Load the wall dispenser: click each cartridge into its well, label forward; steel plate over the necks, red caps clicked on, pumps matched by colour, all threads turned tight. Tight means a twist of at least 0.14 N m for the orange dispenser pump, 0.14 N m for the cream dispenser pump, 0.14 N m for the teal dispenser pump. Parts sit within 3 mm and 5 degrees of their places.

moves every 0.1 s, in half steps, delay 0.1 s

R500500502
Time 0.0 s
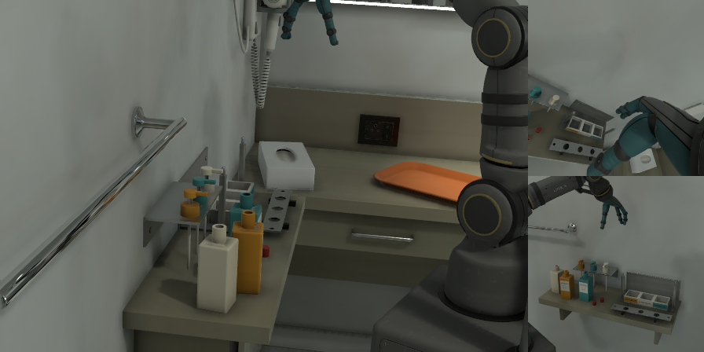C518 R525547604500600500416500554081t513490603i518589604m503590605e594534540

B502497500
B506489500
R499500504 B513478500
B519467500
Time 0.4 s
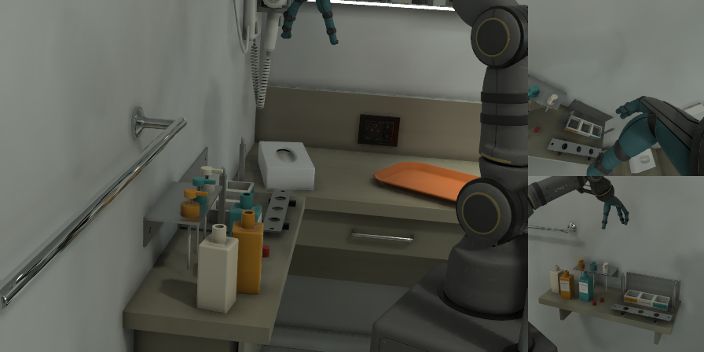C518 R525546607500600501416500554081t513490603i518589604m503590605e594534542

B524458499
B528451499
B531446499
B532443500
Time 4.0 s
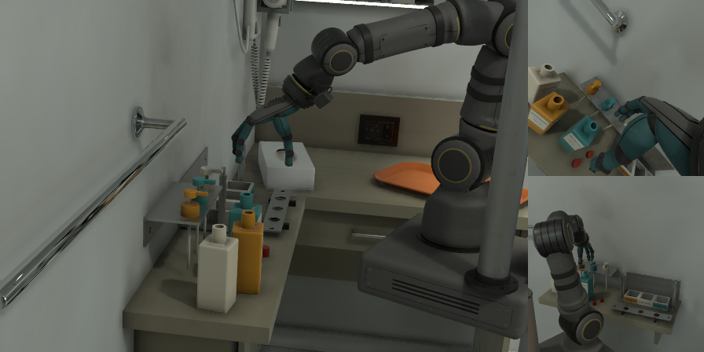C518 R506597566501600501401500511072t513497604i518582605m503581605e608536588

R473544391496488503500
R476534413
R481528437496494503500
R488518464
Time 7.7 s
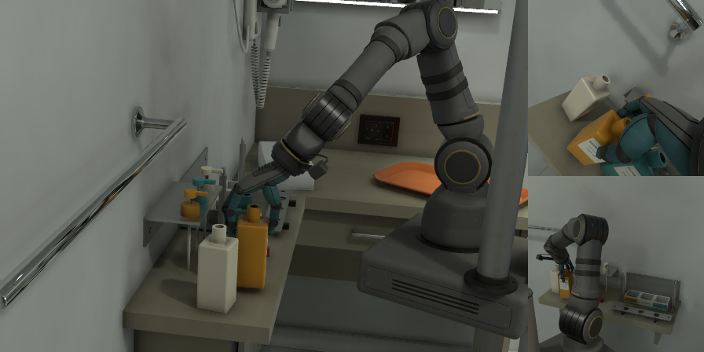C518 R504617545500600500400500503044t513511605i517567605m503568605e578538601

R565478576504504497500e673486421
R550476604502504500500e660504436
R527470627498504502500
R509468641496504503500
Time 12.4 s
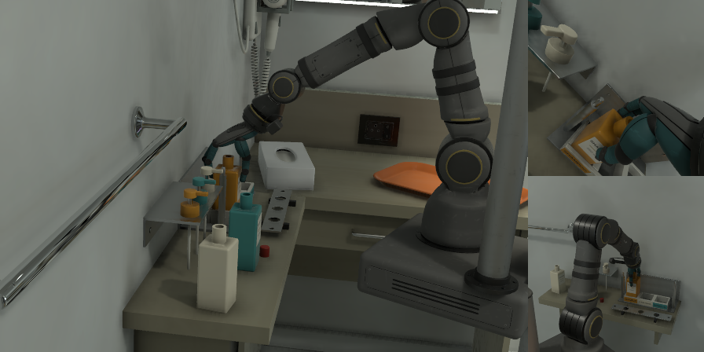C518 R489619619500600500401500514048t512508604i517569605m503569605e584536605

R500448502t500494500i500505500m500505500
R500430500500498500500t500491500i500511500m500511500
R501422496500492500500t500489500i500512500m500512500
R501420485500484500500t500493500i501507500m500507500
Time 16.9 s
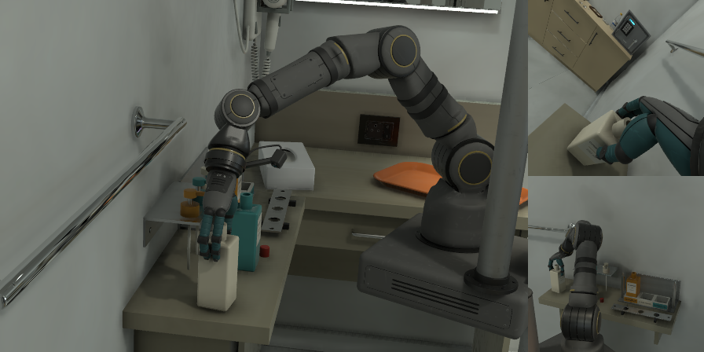C518 R491618527501600500471500404044t512510605i518566605m503567605e559550592

R576474531500518500500
R595474556500526500500
R598476588500534500500
R590478610500538500500
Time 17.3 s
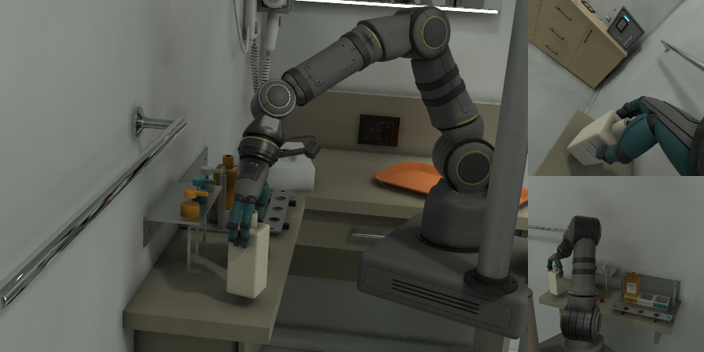C518 R504614533500600500460500408044t512510605i518567605m503567605e572541595

R576480627500542500500
R563482636500546498500
R552484640500548498500
R540484645500550498500e609506496
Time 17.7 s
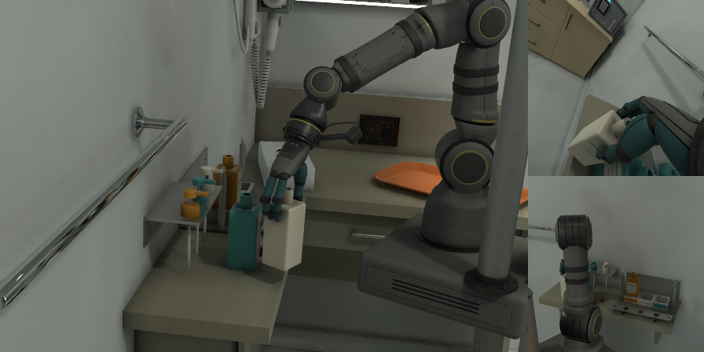C518 R517611555500600499437499422044t512510605i518566605m503567605e598534598

R531484647502552500500
R521486649502552500500
R509488651502552498500
R499490651500552498500
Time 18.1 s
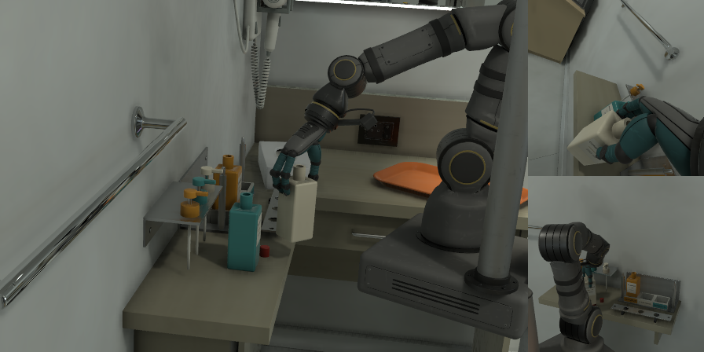C518 R523609581499600500416499445044t512510605i518566605m503567605e615536596

R486490650500552498500
R474492650502552500500
R457494646502550500500
R442496641502548500500
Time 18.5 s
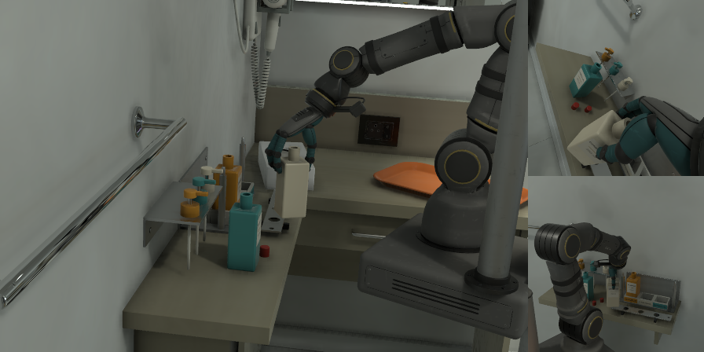C518 R520608607500600499403500474044t512510605i518566605m503567605e616536595

R423498629502544500500
R406500616502540500500
R396502589502534500500
R397504564500530502500
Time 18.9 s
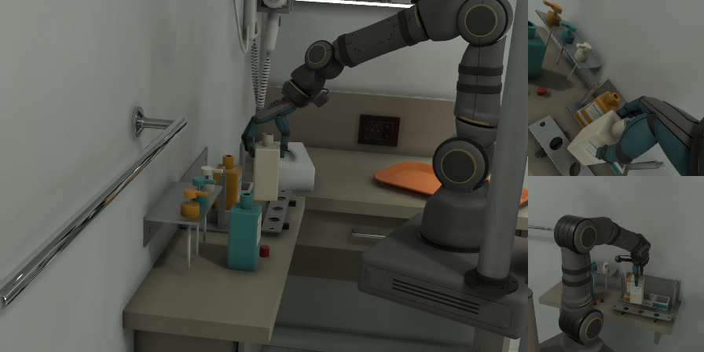C518 R506608628501600499400501500044t512510605i518566605m503567605e601534600

R416502538500522502500
R439500523500514502500
R466498511
R485498505
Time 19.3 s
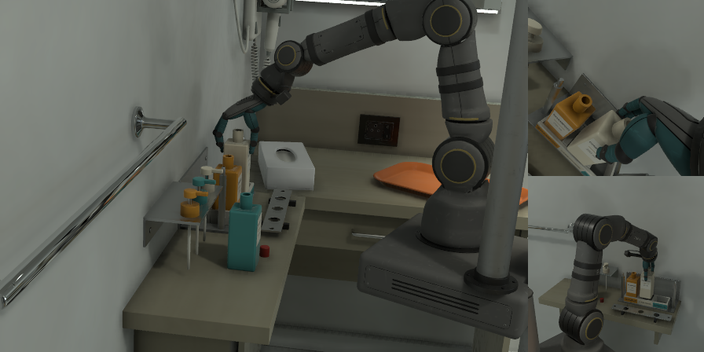C518 R492609635500600499401501513044t512510605i518566605m503567605e588536607

hold
hold
R501504504502500502500
R501512504
R501518504
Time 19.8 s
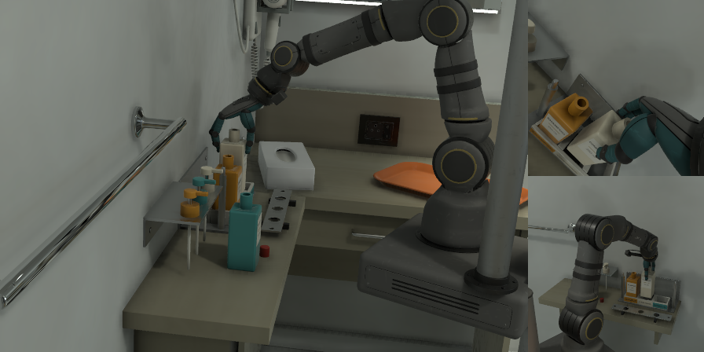C518 R491609635500600500401500513044t512510605i518566605m503567605e586536608

R500522502
R500524502
R502528502
R500526502
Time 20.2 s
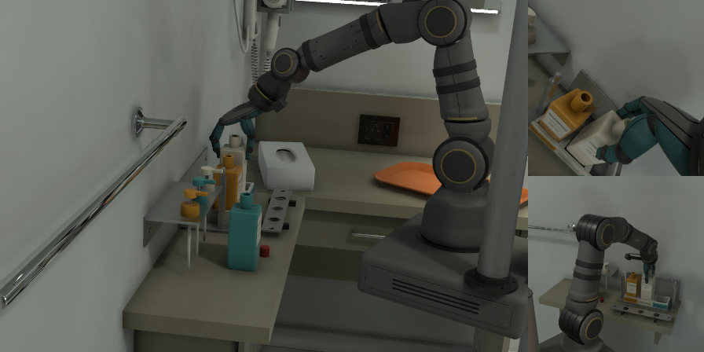C518 R491613635500600500401500513044t512510605i518566605m503567605e585536608

R500526500
R498528500
R500530500
R500536500
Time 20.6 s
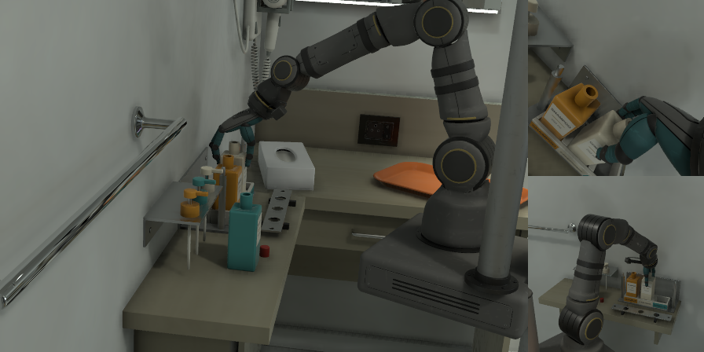C518 R491616636499600501401499513044t512510604i518566605m503566605e584537609

R500540500
hold
hold
R500522502
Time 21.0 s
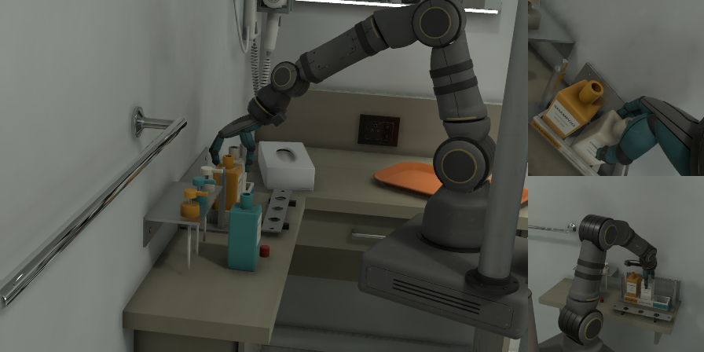C518 R491619635499600501401499513044t512510604i518566605m503566605e583537610

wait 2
R500518502t501519497i500489498m500494499
R500512502t500501500i500500501m500499500
R500508502t500499500i500501500m500501500
R500500502t500499500i500502500m500502500
R502482502t500499500i500502500m500502500
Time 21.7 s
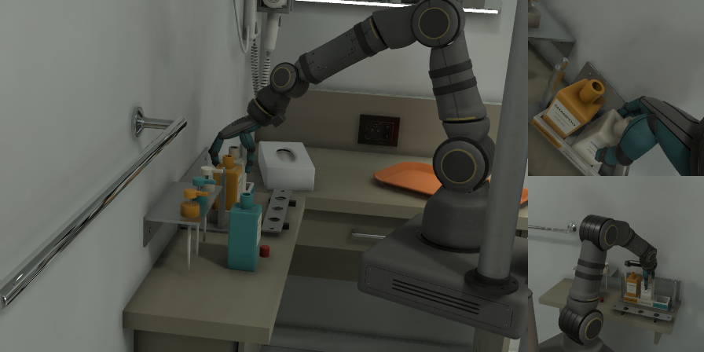C518 R491620635499600500401499513047t512507604i518567605m503567605e583537610

R502466502t500498500i500502500m500503500
R500448502t500493500i500508500m500508500
R500436500t500490500i500512500m500513500
R500430498500496500500i500511500
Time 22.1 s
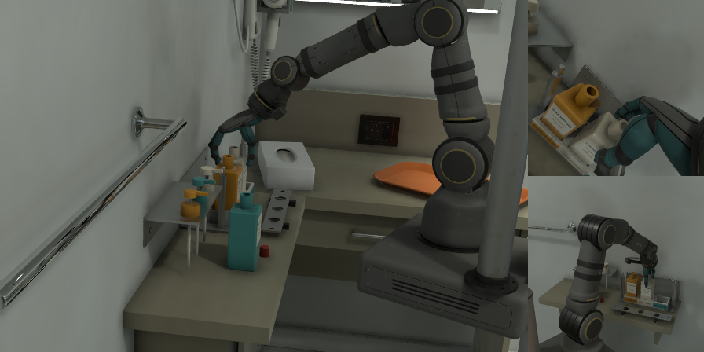C518 R491615635500600500401499513054t512504604i518570605m503571605e585537609

R502430491500490500500
R503438467500478500500t501499500
R507448437500462500500
R510460402500442500500
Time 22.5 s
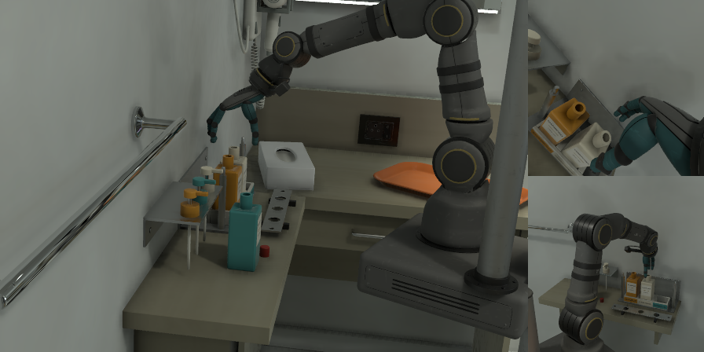C518 R492603633499600501400499507073t512496604i518581605m503582605e589536607

R513472379500424498500
R515484364500410498500
R516494360498404500500
R515502358498400500500
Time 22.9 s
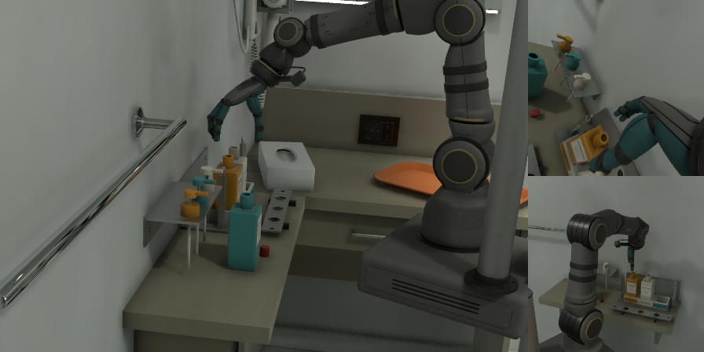C518 R494597614500600501406500466072t513497604i518581605m503582605e591535604

R515508358498398500500
R516516360498402498500
R515524364498408498500
R513530379498424498500
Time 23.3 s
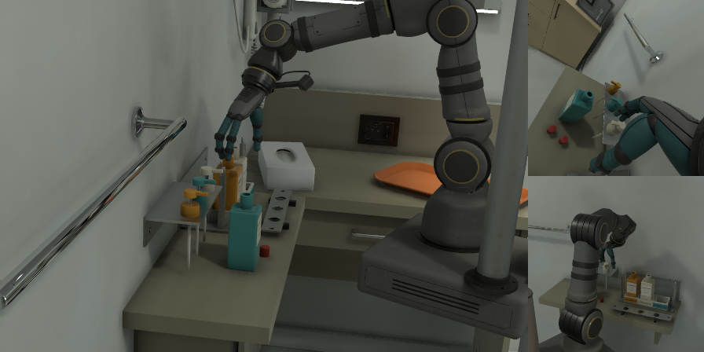C518 R497598588499600501443500418072t513497604i518581605m503582605e586536604

R512534399498440500500
R508534433498460500500
R506530462498476500500
R503518485
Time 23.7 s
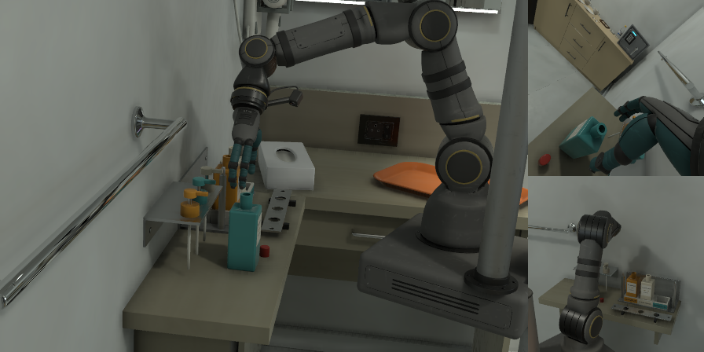C518 R499604569500600500480500402072t513497604i518581605m503582605e577539604

R501508496500496500500
hold
hold
hold
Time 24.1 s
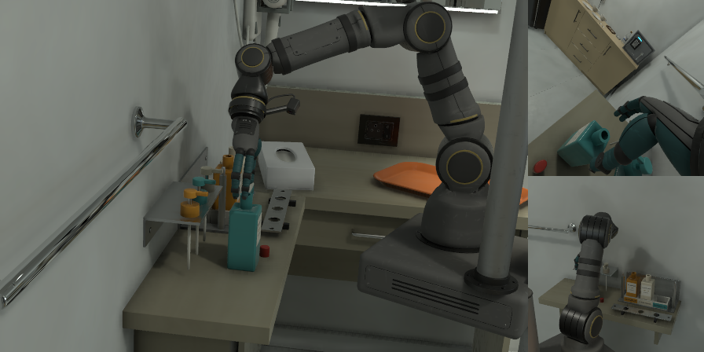C518 R499606566500600500485500401072t513497604i518581605m503582605e575540605

hold
hold
R501498504
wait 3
R500512502t500504500i500497500m500497500
R500524502t500506500i500495500m500494500
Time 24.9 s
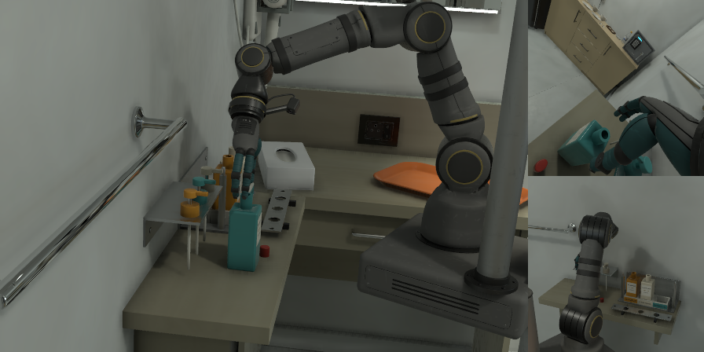C518 R499606567500600500485500401072t513497604i518581605m503582605e575540605

R500542502t500506500i500495500
R500550502t500506500i500495500m500494500
R500548502t499506500i500495500m500495500
R500538502t499506500i500495500m500495500
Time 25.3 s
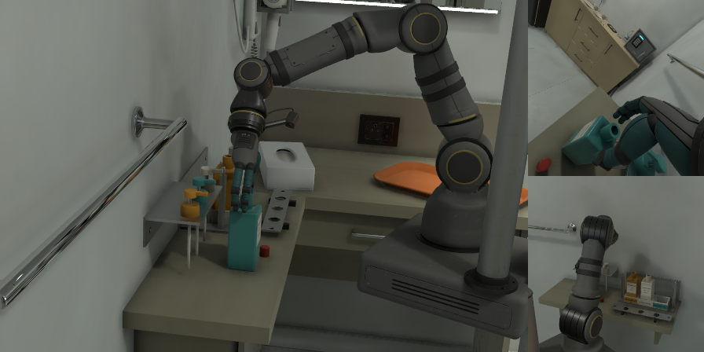C518 R499614567500600500485500401059t513504604i518575605m503575605e573541605

R500522502t500505500i500495500m500495500
Rt500505500i500495500m500495500
Rt500505500i500495500m500495500
Rt500500501i500499500m500498500
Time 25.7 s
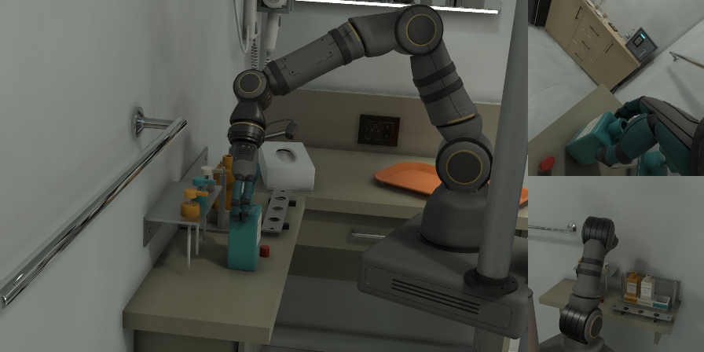C518 R499618567500600500485500401047t512509604i518569605m503569605e572541606

Rt501512499i499492500m500497500
Rt502526495i499484498m500493499
Rt503535490i499478496m500489498
Ri499478495
Rt503534490i499476494m501487497
hold
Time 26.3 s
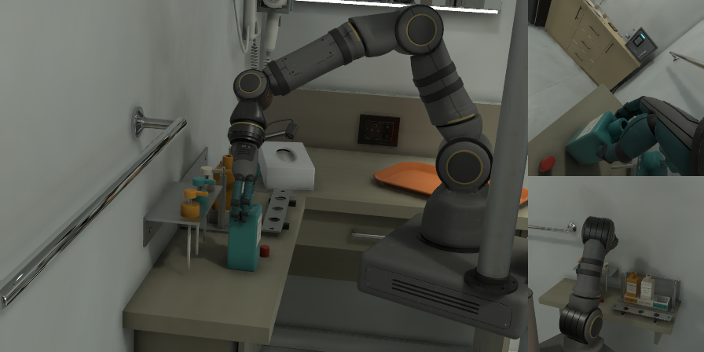C518 R499618567500600500485500401044t513512605i517568605m503569605e572541606

R500488502
R506476501
R529462502
R555452509
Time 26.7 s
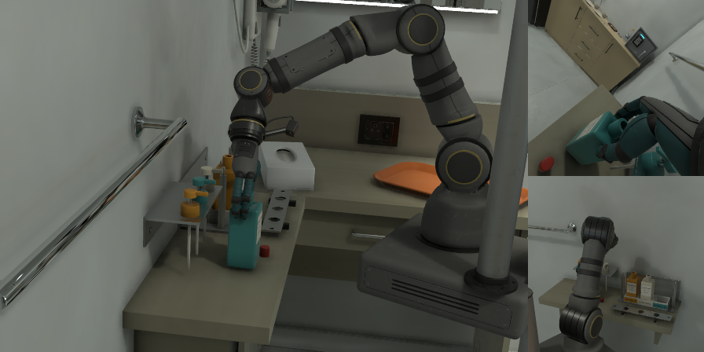C518 R500616567500600500485500401044t513512605i517568605m503568605e572541605

R584440531
R600436557
R600444589
R589456614500498498500t502534489i500477495
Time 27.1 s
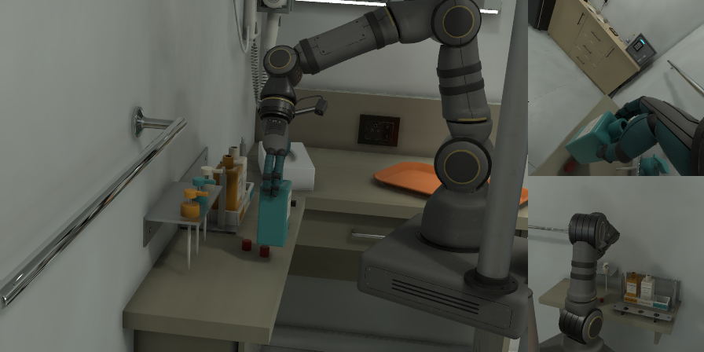C518 R514606573499600500485500401044t513512605i517568605m504568605e587536602

R571470634
R553480644
R534490652
R516498656
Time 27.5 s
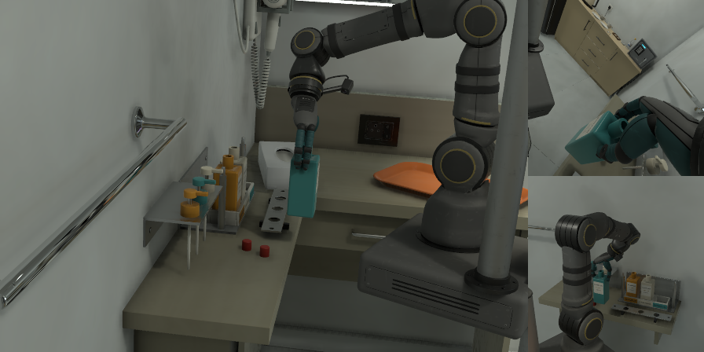C518 R526601596499600499485499401044t513512604i518568605m504568605e599534600

R497504660
R480510657
R458514652
R438516644502498500500
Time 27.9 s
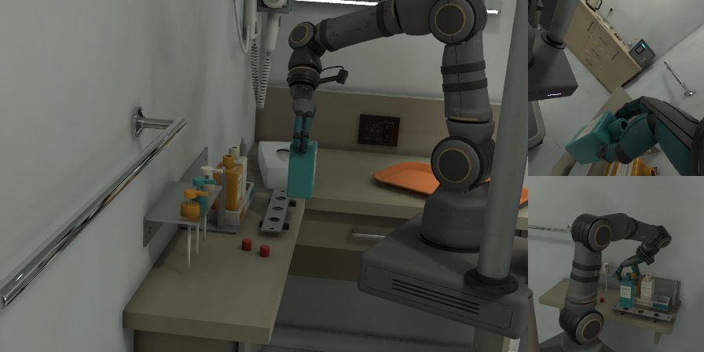C518 R525602623500600499486499401044t513512604i518568605m504568605e591535608

R415518630
R397520613
R385518587
R386516563
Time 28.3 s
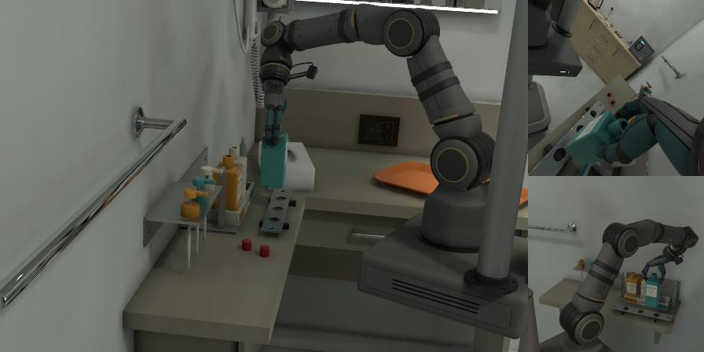C518 R510605645500600499486499401044t513512604i518568605m504568605e574544623

R407510536
R435508520
R465502509
R484500503
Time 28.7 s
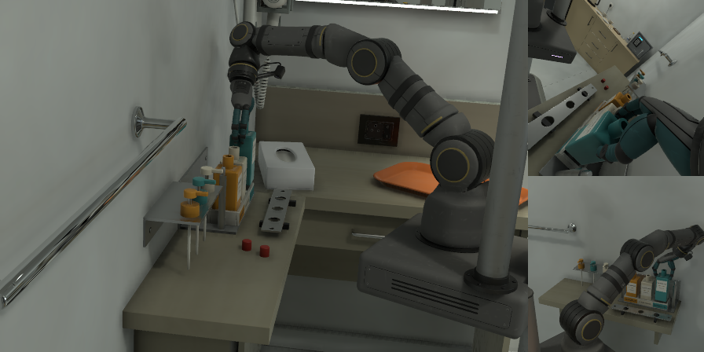C518 R495607652500600500487500401044t513512604i518568605m504568605e560561633

hold
R500498500
hold
hold
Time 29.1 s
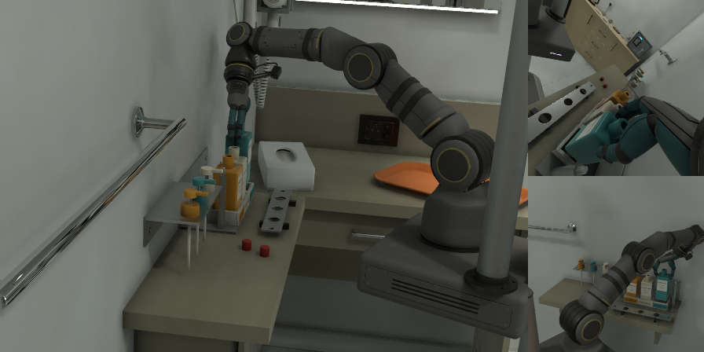C518 R493607652500600500486500401044t513512604i518568605m504568605e558563634

hold
R502498500
hold
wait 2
R504504499
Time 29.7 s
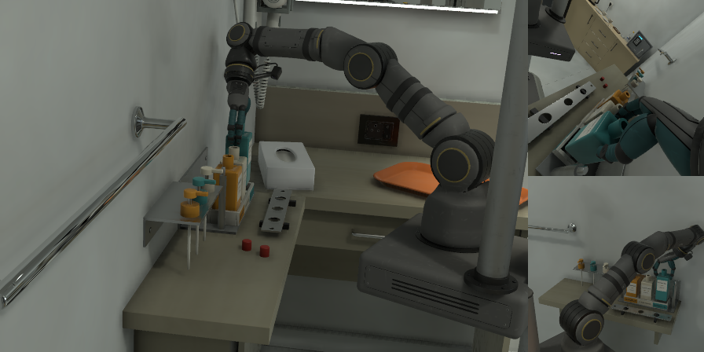C518 R493607652500600500486500401044t513512604i518568605m504568605e558563634

R504510499
R504518499
R502522500
R502524500
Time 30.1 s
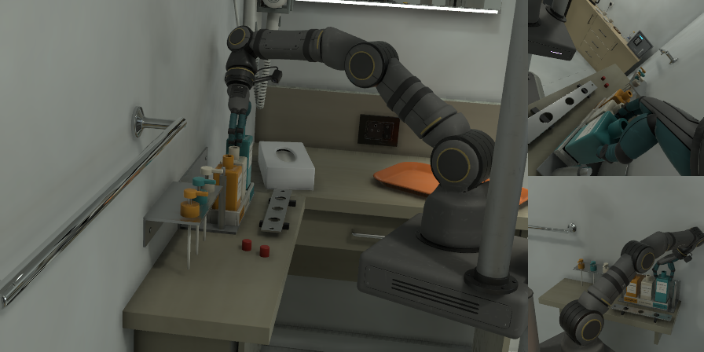C518 R494609651500600500486500401044t513512604i518568605m504568605e558562633

R502522500
hold
R500508500
hold
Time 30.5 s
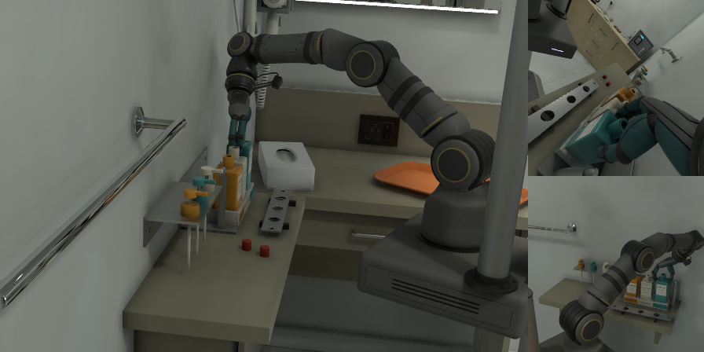C518 R494612651499600500486500401044t512512604i518568605m504568605e559562633

R500506502500498498500
R500506502
hold
hold
R500510502t502527494i500482497m499490498
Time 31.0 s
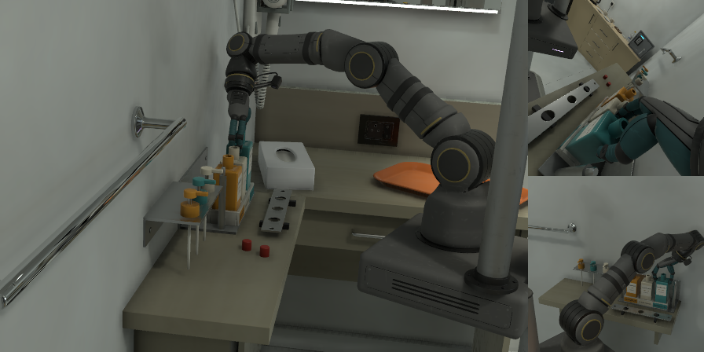C518 R494612651500600500487500401044t512512604i518568605m504568605e558563633

R500512502t500509499i500494500m500497500
R500510502t500499500i500501500m500501500
R500498500t500499500i500501500m501501500
R502484500t500499500i500502500m500502500
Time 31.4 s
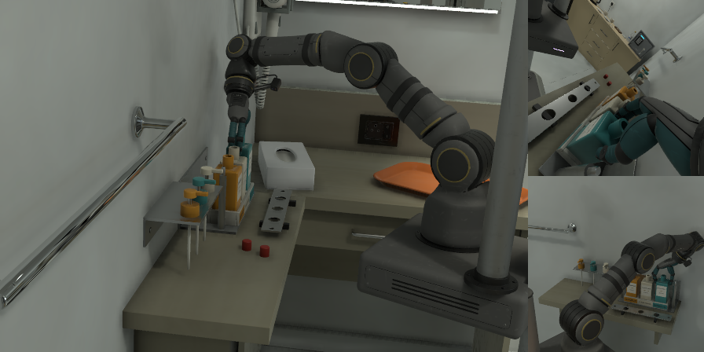C518 R494613651500600500487500401047t512509604i518569606m503569605e558563634

R504472499t500499500i500502500m500502500
R504462499t500494500i500505500m500505500
R504462499t501493500i500505500m500505500
R504474499t500496500i500502500m500503500
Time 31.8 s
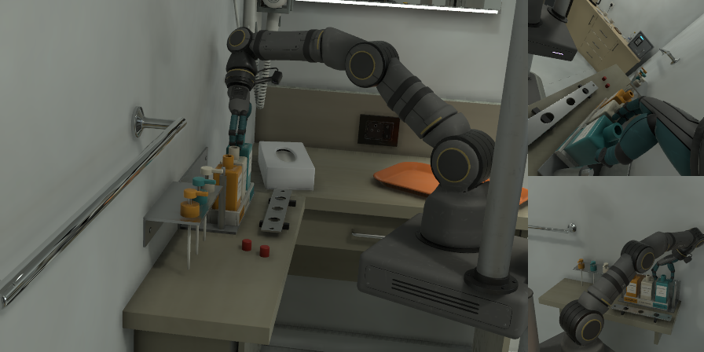C518 R494609651500600500487500401054t512506605i518573606m504573605e558562633

R502486502t501500500m500499500
Rt500502500m500499500
hold
hold
R500502500t500503500i500498500m500497500
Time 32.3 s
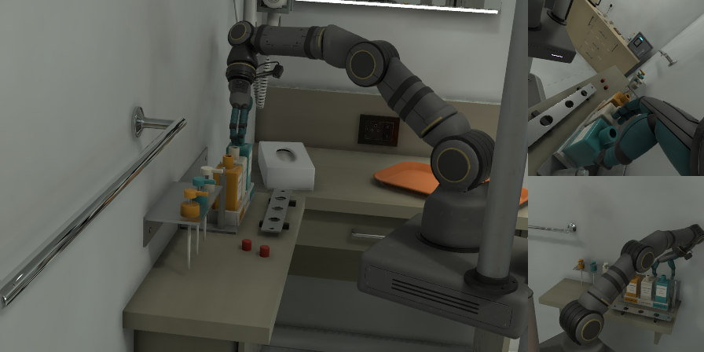C518 R495606651500600500487500401057t513504604i518574606m504574605e559562633

R500504500t500508500i500493500m500492500
R500506500t500512500i500489500m500488500
Rt500511500i500489500m500488500
R502504502t500503500i500498500m500499500
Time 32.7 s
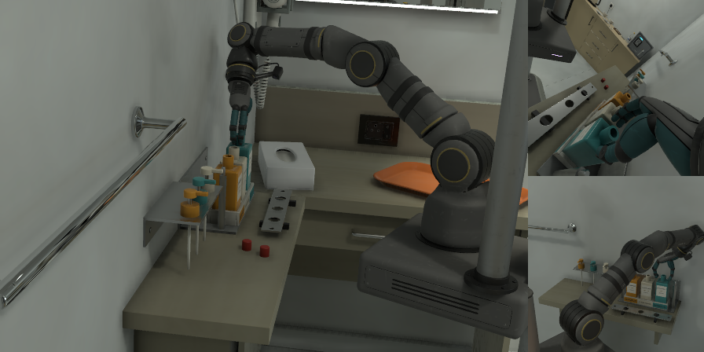C518 R494607651500600500487500401040t513513605i518566606m504565605e559562633

R500504502t501514497i500492498m500496498
R500504502t500502500i500496500m500498500
R500506500t500501500i500497500m500499500
R500512500t501511497i500491498m500495499
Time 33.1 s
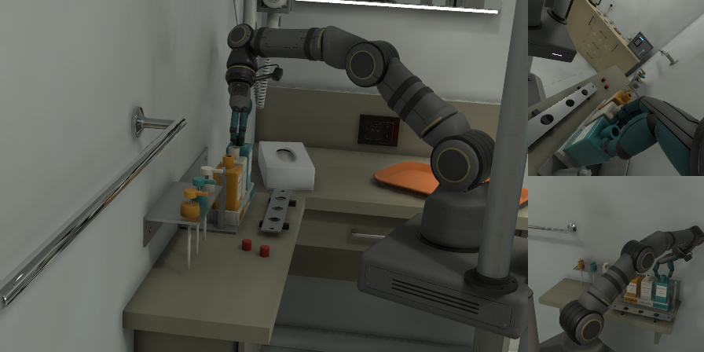C518 R495608651500600500487500401026t513521604i518559605m504560605e559562633

R502518500t500499500i499500500m500499500
R502524500t500508499i500494499m500497500
R502526502t499493502i500505501m500501501
R498534502t498492502
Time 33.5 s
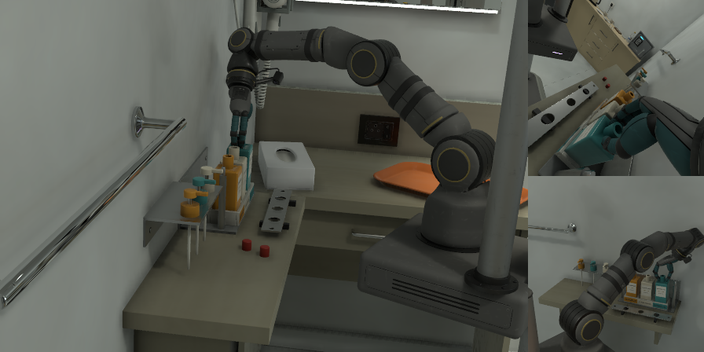C518 R495610651500600500487500401019t514526603i518555605m504558605e559561633

R496538503t498491502i500505501m500501501
R496530503t498491502i500504501m500502501
Rt498491501i500505501m500503501
R500514502i500506501
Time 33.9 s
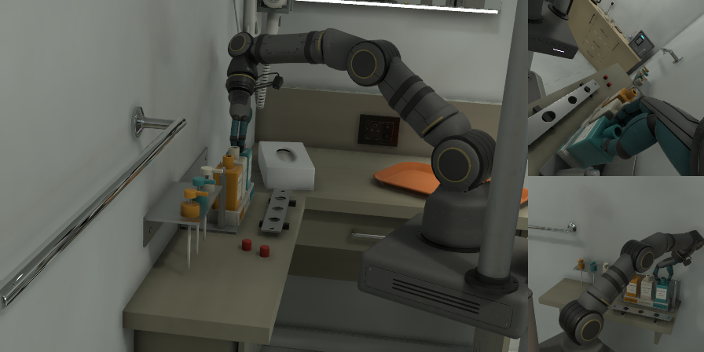C518 R495612651500600500487500401022t513522604i517556605m504557605e559562633

R500506502t498491502i501507502
R498488502t499490502i501508502m500504502
R498472502t499491502
R500464502t500497500m500501500
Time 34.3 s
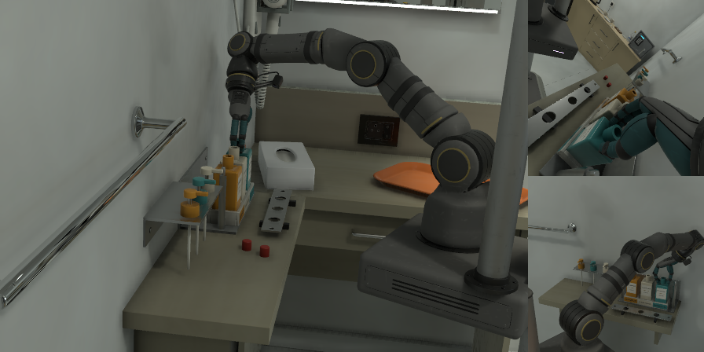C518 R495611651500600500487500401034t512515605i518562606m504560606e559562633

R502468500t501504499i500498499m500499499
Rt501506499i500496499m500498499
R500492500t501505499
hold
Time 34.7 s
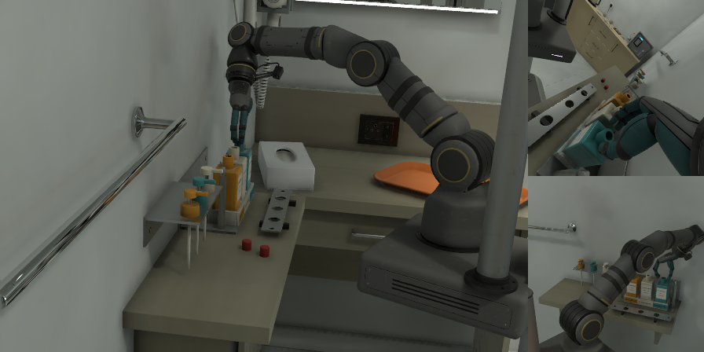C518 R495607651500600500487500401030t512517605i518561605m504560605e559562633

hold
hold
R504488499500504500500t500494500i500506500m500506500
R509478494500512500500t500488500i500511500m500512500e513474483
R526472478500530500500i500511500
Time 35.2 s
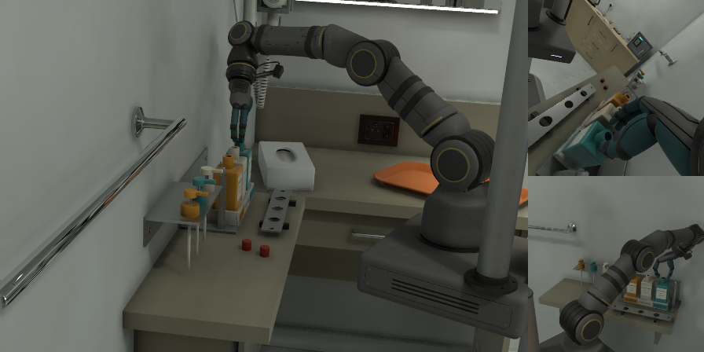C518 R495606651500600500486500401033t513517604i518562605m504562605e559561633

R545476460500550500500m500507500
R564496444500572500500
R573518438500588500500
R571546440498600500500
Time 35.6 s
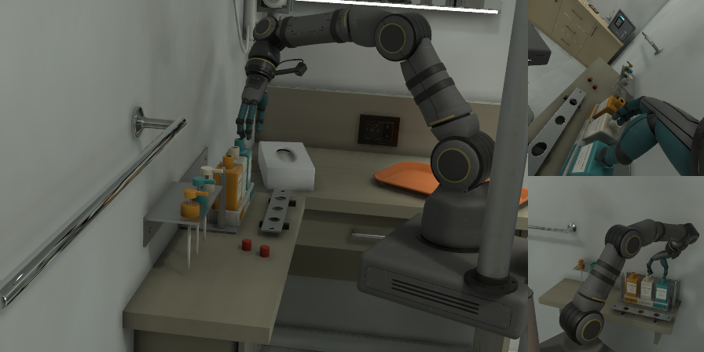C518 R503603644500600500455500411051t513508604i518571605m504571605e571547624

R562566446498606500500
R550586457498610502500
R540600467498610502500
R528604478498600502500
